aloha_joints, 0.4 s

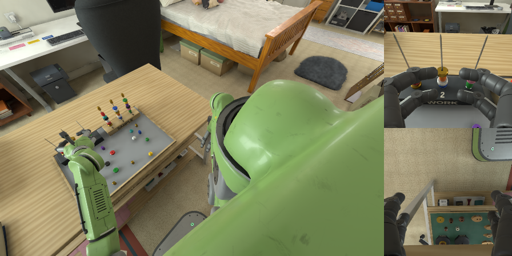R joints 51 -33 67 80 117 151 -23, 286 -449 -5, 0 0 -100, 1 100 0, 126, tips 18 -74 147, 18 74 147, -18 74 147, -18 -74 147. L joints -25 -1 34 80 135 61 -78, 684 21 107, 91 -1 -41, -1 -100 -1, 28, tips 18 22 131, 18 -22 131, -18 -22 131, -18 22 131. Torso joints 631. Base. Camera 81 -55 669, 40 -44 -81, -74 -68 0
[-0.436, -0.025, 0.593, 1.396, 2.357, 1.067, -1.360, 0.22, 0.018, 0.022, 0.131, 0.018, -0.022, 0.131, -0.018, -0.022, 0.131, -0.018, 0.022, 0.131, 0.887, -0.583, 1.173, 1.397, 2.048, 2.635, -0.401, 1.00, 0.018, -0.074, 0.147, 0.018, 0.074, 0.147, -0.018, 0.074, 0.147, -0.018, -0.074, 0.147, 0.631, 0.000, 0.000, 0.000]

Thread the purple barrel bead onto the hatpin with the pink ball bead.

[-0.557, 0.011, 0.564, 1.322, 2.250, 1.176, -1.264, 0.22, 0.018, 0.021, 0.131, 0.018, -0.022, 0.131, -0.018, -0.022, 0.131, -0.018, 0.022, 0.131, 0.886, -0.583, 1.173, 1.398, 2.048, 2.635, -0.400, 1.00, 0.018, -0.074, 0.147, 0.018, 0.074, 0.147, -0.018, 0.074, 0.147, -0.018, -0.074, 0.147, 0.631, 0.000, 0.000, 0.000]
